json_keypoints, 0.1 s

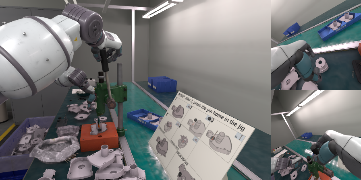R 792 -164 1194, -14 78 -61, 94 30 16, 19, tips 21 42 152, 30 81 155, 6 82 154. L 783 214 840, 0 0 -100, -90 -44 0, 29, tips 24 -24 133, 25 -92 135, 9 -54 93. Base. Camera 724 -904 1231, 26 94 -23, 96 -27 1
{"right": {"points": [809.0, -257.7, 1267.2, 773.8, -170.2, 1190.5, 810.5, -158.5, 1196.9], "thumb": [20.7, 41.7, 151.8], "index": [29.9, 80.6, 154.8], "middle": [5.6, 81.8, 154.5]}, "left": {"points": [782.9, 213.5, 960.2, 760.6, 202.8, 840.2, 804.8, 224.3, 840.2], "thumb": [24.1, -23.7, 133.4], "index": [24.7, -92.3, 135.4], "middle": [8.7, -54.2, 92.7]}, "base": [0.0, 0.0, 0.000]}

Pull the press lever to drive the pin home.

{"right": {"points": [766.5, -257.0, 1261.4, 747.6, -167.1, 1183.3, 768.2, -160.2, 1189.6], "thumb": [23.7, 58.9, 145.8], "index": [29.8, 63.6, 149.8], "middle": [6.0, 72.2, 151.6]}, "left": {"points": [782.0, 213.1, 960.8, 759.7, 202.6, 840.8, 804.0, 224.1, 840.8], "thumb": [24.1, -23.4, 133.4], "index": [24.7, -92.3, 135.5], "middle": [8.8, -54.8, 92.9]}, "base": [0.2, 0.0, 0.000]}
